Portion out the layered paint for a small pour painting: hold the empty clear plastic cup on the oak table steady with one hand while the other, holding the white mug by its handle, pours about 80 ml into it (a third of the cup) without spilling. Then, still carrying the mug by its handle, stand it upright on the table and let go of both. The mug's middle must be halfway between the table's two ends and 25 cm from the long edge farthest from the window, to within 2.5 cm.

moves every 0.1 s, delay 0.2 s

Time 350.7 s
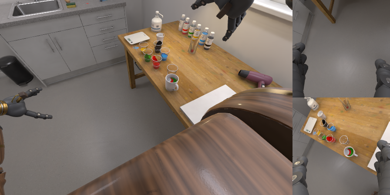C553 R558546366504573568581537455127t500425645i523574647m500574647r477574647e631531297 L371635342529573562551543426126t500576645i523426647m500426647r477426647e396621236

hold
R500498500e500498500 L500498500
R500493500e500494500 L500493500e500494500
R500487499e500488500 L500487500e500488500
R500482499e500482500 L500482499e500482500
R500478499e500471494 L500478499e500479500
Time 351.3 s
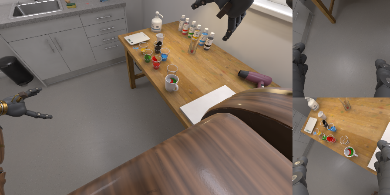C553 R558546366504573568581537455127t500425645i523574647m500574647r477574647e631531297 L371634342529573562551543426126t500576645i523426647m500426647r477426647e396622236

R500473500e499455484 L500474499e499478501
R500475500e499464490 L500475499e499479501
R499479499e500479500 L500479499e500480500
R500479500e500478499 L500479500e500480500
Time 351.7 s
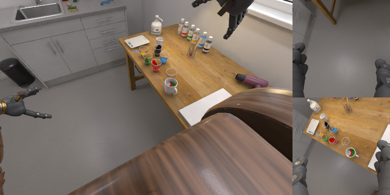C553 R558545366505573568581537454127t500425645i523574647m500574647r477574647e631526293 L371633341529573562551543426126t500576645i523426647m500426647r477426647e396622237

R501480501e500480500 L500480501e500480500
R500481500e500482501 L500480500e500480500
R499480499e500480500 L500480500e500480500
R500479499e500479499 L500479500e500480500
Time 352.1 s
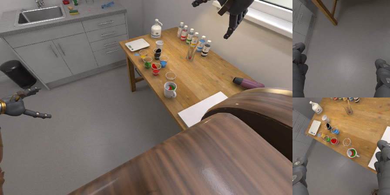C553 R558545366504573568581537454127t500425645i523574647m500574647r477574647e631525293 L371633341529573562551543426126t500576645i523426647m500426647r477426647e395622237

R500481499e500484502 L500481500e500481500
R500480500e500481500 L500481500e500481500
R500481501e500482501 L501481500e500480499
R500480500e500481501 L500480499e500480500
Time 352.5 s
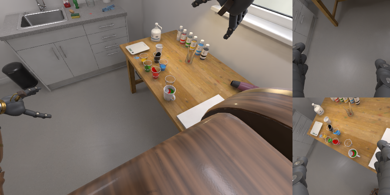C553 R558545366504573568581537455127t500425645i523574647m500574647r477574647e631525293 L371633342529573562551543426126t500576645i523426647m500426647r477426647e396622237

R500479499e500479500 L500479499e500480500
R500479499e500482501 L500479500e500480500
R500483499e501495510 L500483500e501481500
R500490500e501508517 L500490500e502485499
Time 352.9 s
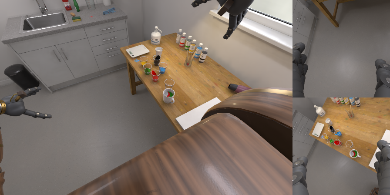C553 R558545366504573568581537455127t500425645i523574647m500574647r477574647e631525293 L371633341529573562551543426126t500576645i523426647m500426647r477426647e396622237

R500496501e500507510 L501496500
Re500501501
hold
hold
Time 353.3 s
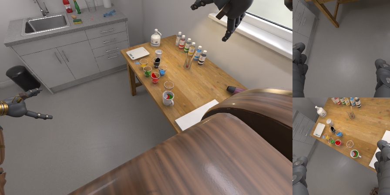C553 R557547366504573568581538455127t500425645i523574647m500574647r477574647e631531298 L371635341529573562551543425126t500576645i523426647m500426647r477426647e396621236

hold
L500499500
R500501501500500501500
R497503501499500503500
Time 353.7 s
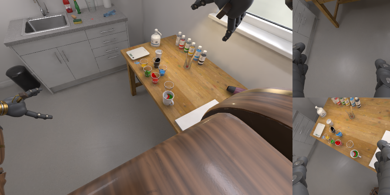C553 R558546366504573568581538455127t500425645i523574647m500574647r477574647e631531298 L371635342529573562551543426126t500576645i523426647m500426647r477426647e396621237

R493506502497500505500
R488509502495500508500
R483512501493500512500
R479515501491500515500
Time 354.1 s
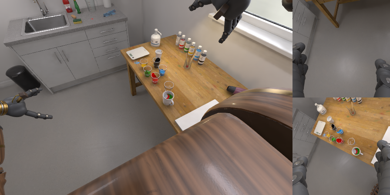C553 R555549367500575566578541453127t500425645i523574647m500574647r477574647e631532298 L371635341529573562551543426126t500576645i523426647m500426647r477426647e396621236

R476517503489501518500
R473519503487502521500
R469518501485503523500e496521513
R465518500482504526500e497514509
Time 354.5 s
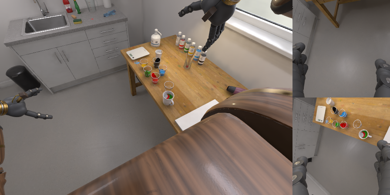C553 R545556368481582554566551445127t500425645i523574647m500574647r477574647e630536302 L371635342529573562551543426126t500576645i523426647m500426647r477426647e396621237

R464516500479507528500e496520511
R463514500476509530500e495527513
R463511502473511532500e494530512
R465509506470513533500e494533510
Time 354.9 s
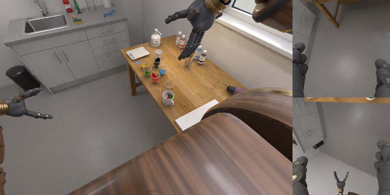C553 R529564367451581533538554425127t500425645i523574647m500574647r477574647e629545308 L371635342529573562551543426126t500576645i523426647m500426647r477426647e396621237

R468507511466515534500
R473505515463517535500
R479505522460520535500
R487507529457522534500
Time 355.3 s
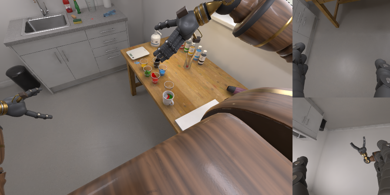C553 R513568370418556512498519402127t500425645i523574647m500574647r477574647e625561313 L371635341529573562551543426126t500576645i523426647m500426647r477426647e396621236

R495510535456522534500
R503514540457522534500
R509515541461522532500
R513513538467521529500
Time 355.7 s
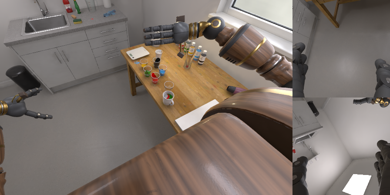C553 R509571384403517519475447419127t500425645i523574647m500574647r477574647e622577312 L371635342529573562551543426126t500576645i523426647m500426647r477426647e396621237

R515511533472520527500
R516510529476520524500
R517512526478520522500
R519515524479519520500
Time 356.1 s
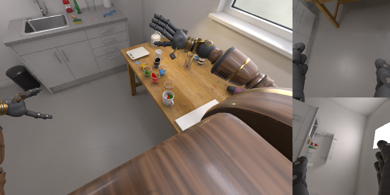C553 R515576402413490547490408463127t500425645i523574647m500574647r477574647e619590308 L371635342529573562551543426126t500576645i523426647m500426647r477426647e396621236

R522521522478519518500
R523527519477519516500
R523533515477518515500
R523537511476517514500
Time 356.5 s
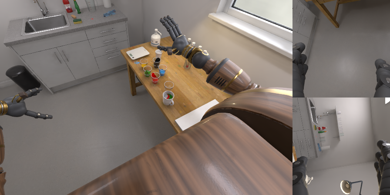C553 R525584413434488575514401496127t500425645i523574647m500574647r477574647e617598303 L371635342529573562551543426126t500576645i523426647m500426647r477426647e396621236

R522541507475516513500
R521545502474516513500
R520547498473515513500
R519548494472515513500
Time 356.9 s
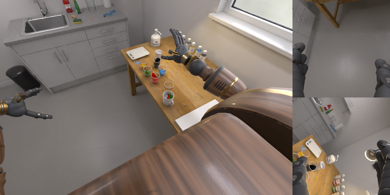C553 R535603418456508590538411526127t500425645i523574647m500574647r477574647e615603300 L371635342529573562551543426126t500576645i523426647m500426647r477426647e396621237

R518547490472515515500
R517545487472516517500
R517541486473516517500
R515535486476516516500
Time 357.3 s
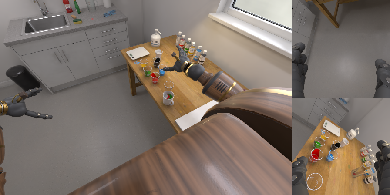C553 R543622415471534589561435545127t500425645i523574647m500574647r477574647e615606297 L371635342529573562551543426126t500576645i523426647m500426647r477426647e396621237

R512529486479515514500
R510524487482513512500
R509520488485512510500
R507517489487511508500
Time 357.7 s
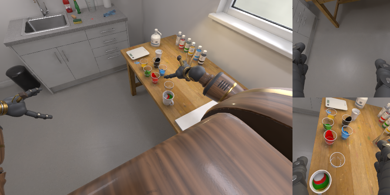C553 R550641408479562576586475544127t500425645i523574647m500574647r477574647e615606296 L371635342529573562551543426126t500576645i523426647m500426647r477426647e396621236

R506513490489510507500
R505510492491508506500
R504508493493506505500
R502506495494504503500
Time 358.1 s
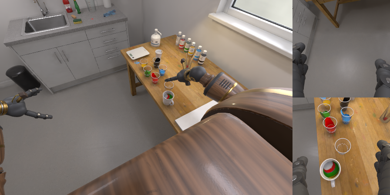C553 R553648403483573567595493532127t500425645i523574647m500574647r477574647e616605296 L371635342529573562551543426126t500576645i523426647m500426647r477426647e396621237

R501503496496503502500
hold
hold
hold
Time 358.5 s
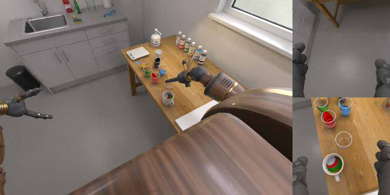C553 R554651401483577562596500526127t500425645i523574647m500574647r477574647e616605296 L371635342529573562551543426126t500576645i523426647m500426647r477426647e396621236

R500505502t500508500i500492500m500492500r500492500
R500513506t500512500i500488500m500488500r500488500
R500522510i500489500m500489500r500489500
R500530513t500509499i500490499m500490499r500490499
R499537516t500507499i500491499m500491499r500491499
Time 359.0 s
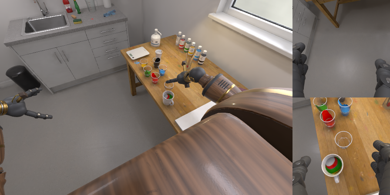C553 R554655403483577562596500526114t500433646i523564647m500564647r477564647e614608296 L371634342529573562551543426126t500576645i523426647m500426647r477426647e396621237

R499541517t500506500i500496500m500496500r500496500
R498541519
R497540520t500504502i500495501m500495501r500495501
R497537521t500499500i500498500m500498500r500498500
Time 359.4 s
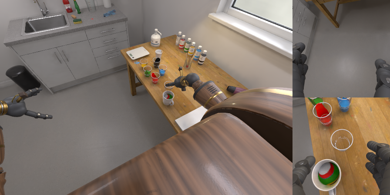C553 R554672410483577562596500527098t500441645i523556647m500556647r477556647e601620295 L371635342529573562551543426126t500576645i523426647m500426647r477426647e396621237

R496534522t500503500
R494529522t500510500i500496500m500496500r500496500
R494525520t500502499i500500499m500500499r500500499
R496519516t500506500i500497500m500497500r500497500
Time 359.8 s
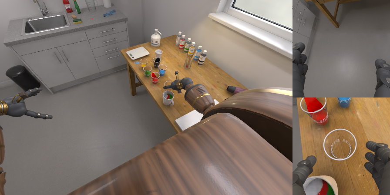C553 R552688419483577562596500527094t500442646i523554647m500554647r477554647e585626301 L371635342529573562551543426126t500576645i523426647m500426647r477426647e396621236

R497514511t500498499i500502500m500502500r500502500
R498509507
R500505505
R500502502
